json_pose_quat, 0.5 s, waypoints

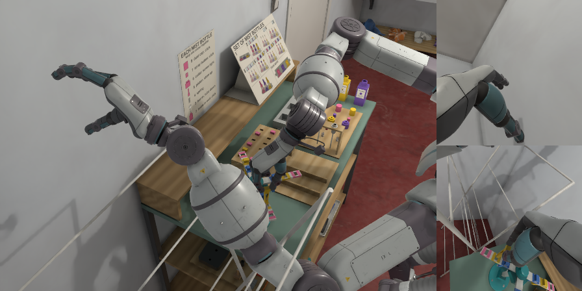R 557 338 295, -1 -1 -100, 69 72 -1, 6, tips 23 39 153, 24 75 155, 9 56 79. L 866 667 702, 91 37 -18, -20 0 -98, 119, tips 21 14 152, 30 -130 154, 6 -130 154. Camera 232 1080 1158, 42 -63 -65, -85 -53 -4
{"right": {"position": [0.557, 0.338, 0.295], "rotation": [0.001, -0.375, -0.927, 0.006], "gripper": 0.006, "thumb": [0.023, 0.039, 0.153], "index": [0.024, 0.075, 0.155], "middle": [0.009, 0.056, 0.079]}, "left": {"position": [0.866, 0.667, 0.702], "rotation": [0.544, -0.623, 0.451, -0.337], "gripper": 0.119, "thumb": [0.021, 0.014, 0.152], "index": [0.030, -0.130, 0.154], "middle": [0.006, -0.130, 0.154]}}

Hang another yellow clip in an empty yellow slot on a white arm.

{"right": {"position": [0.556, 0.336, 0.285], "gripper": 0.000, "thumb": [0.023, 0.050, 0.150], "index": [0.026, 0.064, 0.152]}}
